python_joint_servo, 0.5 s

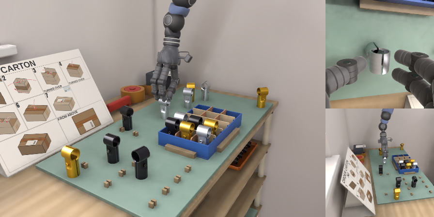R joints 10 119 -94 101 8 19 83, 153 -930 103, 24 4 -97, 96 13 24, 39, tips 0 -31 176, 15 31 178, -15 30 178. Torso joints 877. Base. Camera 949 -264 470, -70 -60 -38, -65 76 -1
arm.servo_j([0.173, 2.072, -1.637, 1.770, 0.134, 0.340, 1.446])
arm.gripper.move(0.039)
arm.move_thumb(0.000, -0.031, 0.176)
arm.move_index(0.015, 0.031, 0.178)
arm.move_middle(-0.015, 0.030, 0.178)
torso.move(0.877)
base.move(0.000, 0.000, 0.000)

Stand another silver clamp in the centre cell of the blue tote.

arm.servo_j([0.175, 2.053, -1.635, 1.763, 0.131, 0.325, 1.445])
arm.gripper.move(0.027)
arm.move_thumb(0.000, -0.025, 0.176)
arm.move_index(0.015, 0.024, 0.178)
arm.move_middle(-0.015, 0.024, 0.178)
